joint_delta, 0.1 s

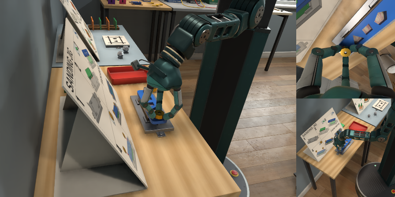R joints 34 3 89 -11 -53 -163, 390 -231 57, 0 -1 -100, -67 74 -1, 27, tips 0 -21 151, 19 11 152, -19 11 152. Torso joints 838. Base. Camera 949 -176 432, -85 -14 -51, -21 97 9

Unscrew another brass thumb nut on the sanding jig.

R467514482368442730503t500497500i502501500m499501499 B500500500
